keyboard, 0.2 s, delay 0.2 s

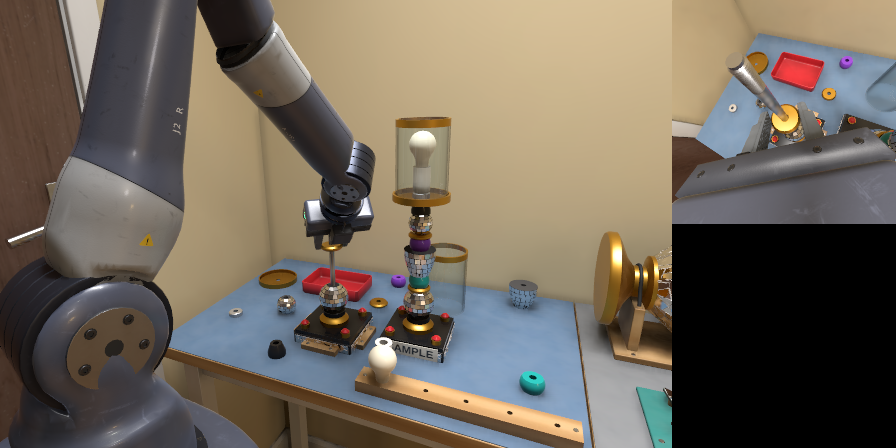R -18 260 745, -15 71 69, 98 -1 21, 40. Base. Camera 458, -1 29 96, 100 4 0

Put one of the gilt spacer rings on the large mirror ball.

> f23 x6
